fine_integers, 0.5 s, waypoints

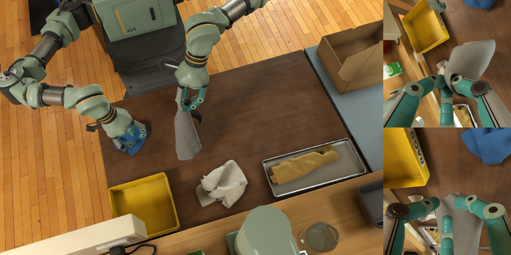R 545 -121 1006, 15 26 -95, -78 63 5, 26, tips 0 -21 147, 18 10 147, -18 11 146. L 549 62 1129, 30 -35 -89, -95 -8 -29, 0, tips 0 7 148, 4 -6 147, -7 -5 148. Base. Camera 1003 17 1953, -42 5 -91, 27 96 -7
54473,-12072,100626,-12331,26038,2607,2563,0,-2079,14681,1810,1049,14680,-1771,1078,14639,54898,6241,112862,21628,-21014,7278,0,0,705,14839,379,-564,14700,-651,-451,14793,0,0,0

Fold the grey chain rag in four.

55252,-11271,98316,-12316,26030,2588,2550,0,-2029,14664,1786,1068,14679,-1785,1075,14635,54746,5639,111170,21619,-21015,7295,3331,0,-1971,13059,-2374,1315,12230,2368,1334,12239,2,-7,0
